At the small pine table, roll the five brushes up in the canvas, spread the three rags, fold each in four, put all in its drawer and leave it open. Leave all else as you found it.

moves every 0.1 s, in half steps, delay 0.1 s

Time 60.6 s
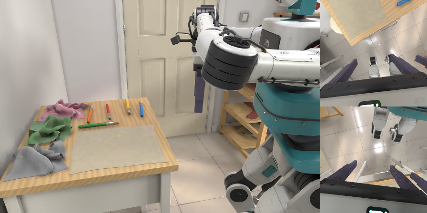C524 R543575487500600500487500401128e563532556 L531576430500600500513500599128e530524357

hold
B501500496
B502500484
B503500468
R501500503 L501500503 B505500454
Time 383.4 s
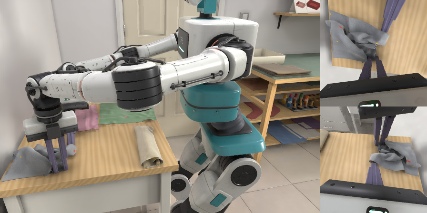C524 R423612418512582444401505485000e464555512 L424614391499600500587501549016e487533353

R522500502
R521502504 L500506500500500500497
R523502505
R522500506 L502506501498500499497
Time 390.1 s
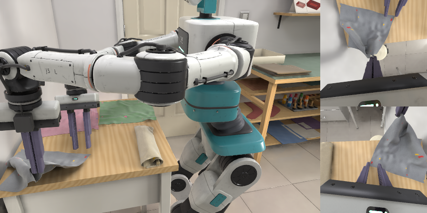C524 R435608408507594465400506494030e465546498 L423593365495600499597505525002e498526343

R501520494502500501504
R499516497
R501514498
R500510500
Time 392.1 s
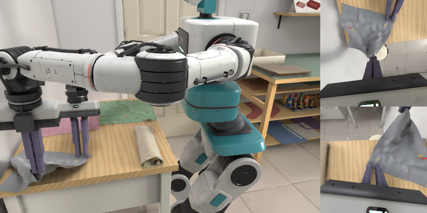C524 R435613407506594466400505494013e467548496 L423593365495600499597505525002e498526343

hold
R503506502501500498497
hold
R502506501501500498507
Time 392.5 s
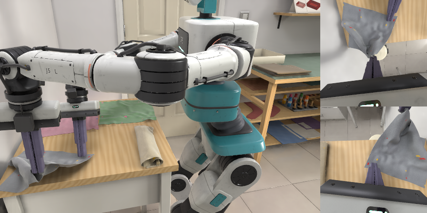C524 R435613407506594466400505494000e467548495 L423593365495600499597505525002e498526343

R502506501
hold
hold
hold
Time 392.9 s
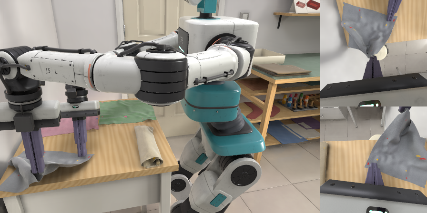C524 R435613407507594466400505494000e467548495 L423593365495600499597505525002e498526343

hold
R502506501501500498495
hold
hold
hold
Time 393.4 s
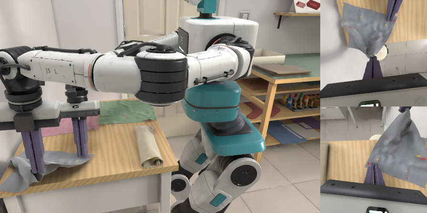C524 R435613407507594466400505494004e467548495 L423593365495600499597505525002e498526343

hold
hold
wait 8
R502500501500500500514
R503494502500500500512
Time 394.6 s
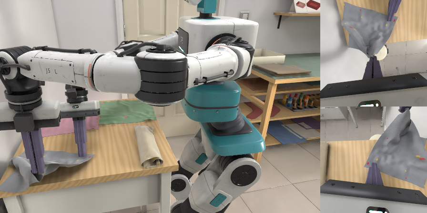C524 R435613407507594467400505494000e467548495 L423593365495600499597505525002e498526343

R505488503
R508484502500500500512 L500500500
R507490500
R507498500501502503516
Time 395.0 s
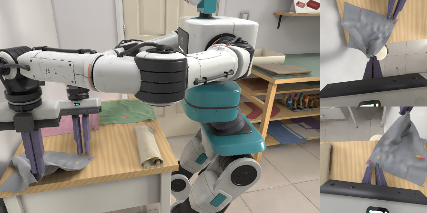C524 R437610407507594467400505494014e466547497 L423593365495600499597505525002e498526343

R507500500500502504500
R505500499500502507504
R504502498
R504504498501500503500
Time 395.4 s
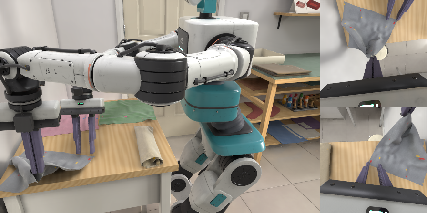C524 R438611407503594467400501496032e465547499 L423593365495600499597505525002e498526343

R501508498
R500512500
R500512500499500502500
R500512500
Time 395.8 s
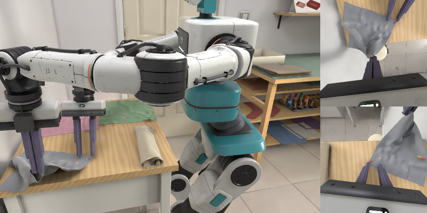C524 R438612407502594467400500496032e465547499 L423593365495600499597505525002e498526343

R502508501
hold
hold
R500506500501500498500
R500506500501500498495
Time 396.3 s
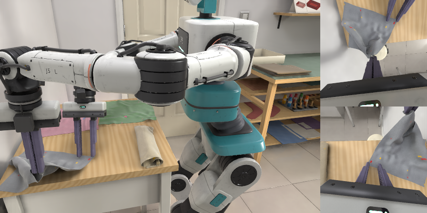C524 R438613406501594466400499496032e465548499 L423593365495600499597505525002e498526343

hold
hold
R502506501501500498506
hold
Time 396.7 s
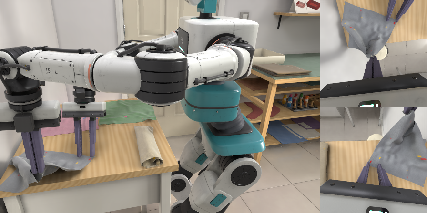C524 R438613406501594466400499496027e465548499 L423593365495600499597505525002e498526343

hold
R502506501501500498495
hold
hold
hold
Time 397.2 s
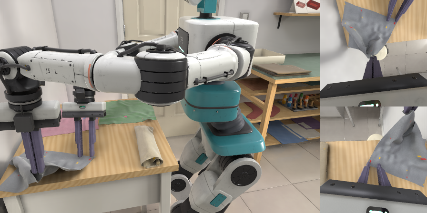C524 R438613406501594467400499496023e465548499 L423593365495600499597505525002e498526343

R502506501501500498495
hold
hold
R502506501500500500496
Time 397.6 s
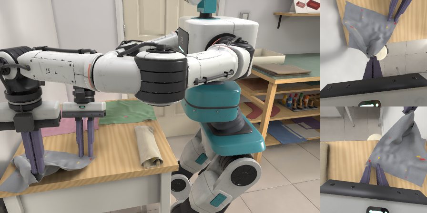C524 R438613406501594467400499496018e465548499 L423593365495600499597505525002e498526343

hold
hold
hold
R503506502501500498495
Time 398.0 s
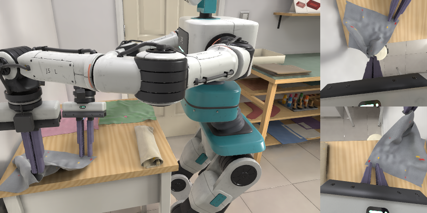C524 R438613406500594466400499496014e465548499 L423593365495600499597505525002e498526343

hold
R502506501
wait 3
R502506501501500498491
hold
hold
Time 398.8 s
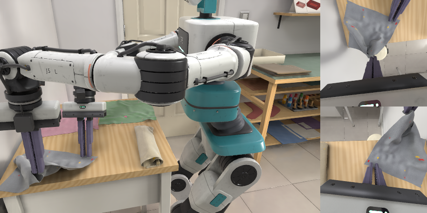C524 R438613406500594467400499496009e465548499 L423593365495600499597505525002e498526343

hold
hold
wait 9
R503498502501500498514
R506492501501500498512
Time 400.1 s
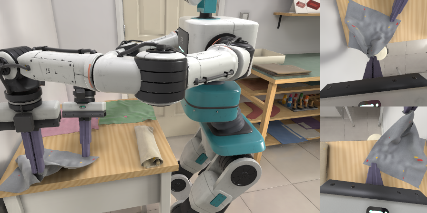C524 R438613406500594467400499496000e465548499 L423593365495600499597505525002e498526343

R506486501
R506486501500500500520
R507492497503506499500
R507498492503514499517
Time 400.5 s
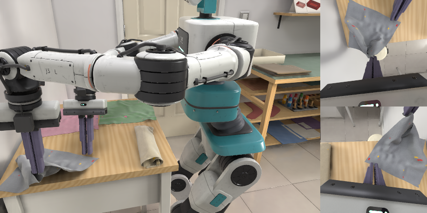C524 R439611407501594467400500496006e465547500 L423593365495600499597505525002e498526343

R508500486505520499500
R508500484507524500504
R507502485507522500500
R506504490506518501500
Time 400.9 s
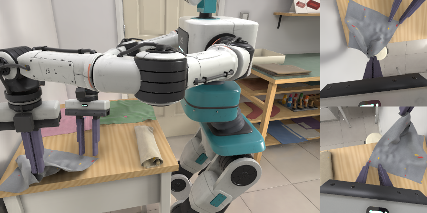C524 R441610405498595470400501508033e466545495 L423593365495600499597505525002e498526343

R502508497504510500500
R501512498
R500514500
R500512500
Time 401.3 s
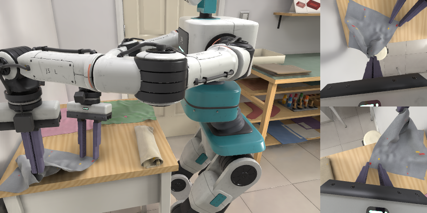C524 R442612403495597475402500519033e468545492 L423593365495600499597505525002e498526343

R500508500
hold
hold
R500506500500500500495
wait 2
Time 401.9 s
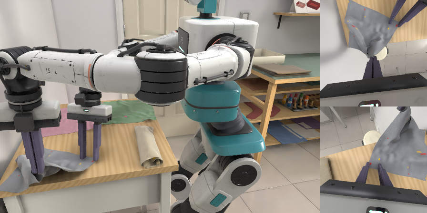C524 R442613403495596474402500519033e468545492 L423593365495600499597505525002e498526343

hold
hold
hold
R500506500500500500497
hold
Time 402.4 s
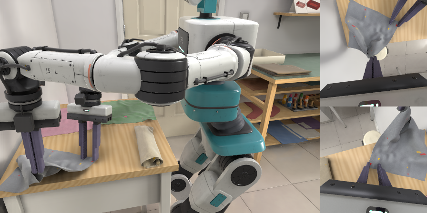C524 R442613403495596474402500519025e468545492 L423593365495600499597505525002e498526343

hold
hold
R500506500500500500496
hold
hold
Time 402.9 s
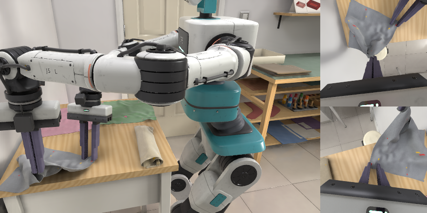C524 R442613403494596474402499519022e468545492 L423593365495600499597505525002e498526343

hold
R499506502501500498496
hold
R499506502500500500500
hold
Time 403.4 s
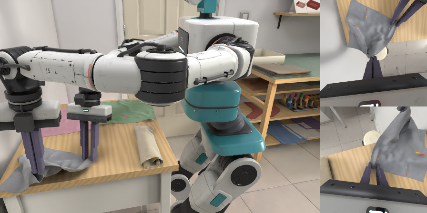C524 R442613403495596474402500519018e468545492 L423593365495600499597505525002e498526343

R502506501500500500497
hold
hold
hold
R499506502501500498496
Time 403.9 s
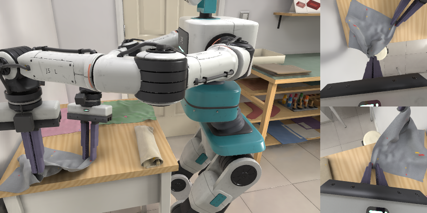C524 R442613403494596474402499519015e468546492 L423593365495600499597505525002e498526343

hold
hold
R502506501500500500500
R502506501500500500497
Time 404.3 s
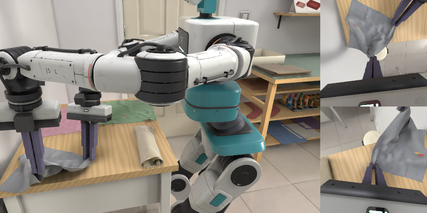C524 R442613403495596474402500519011e468546492 L423593365495600499597505525002e498526343

R499506502500500500506
R499506502
hold
R499506502500500500497
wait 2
R499506502501500498508
